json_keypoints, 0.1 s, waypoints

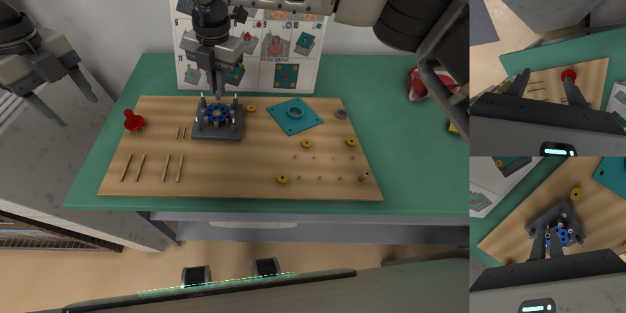R 513 -8 91, 2 0 -100, -53 -85 -1, 10. L 438 277 127, 0 1 -100, 85 -53 0, 67. Base. Head -6 56. Camera 111 -7 392, 56 -6 -83, -11 -99 0
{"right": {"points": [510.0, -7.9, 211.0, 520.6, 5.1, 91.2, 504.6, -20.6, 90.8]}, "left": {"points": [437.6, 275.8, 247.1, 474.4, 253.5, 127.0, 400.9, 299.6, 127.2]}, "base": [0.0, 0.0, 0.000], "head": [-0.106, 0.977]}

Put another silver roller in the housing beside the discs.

{"right": {"points": [512.4, -8.0, 199.8, 518.3, 0.8, 79.9, 507.7, -16.5, 79.8]}, "left": {"points": [438.2, 274.6, 247.0, 474.0, 252.8, 126.7, 401.4, 298.3, 127.4]}, "base": [-0.2, 0.0, 0.000], "head": [-0.115, 0.971]}
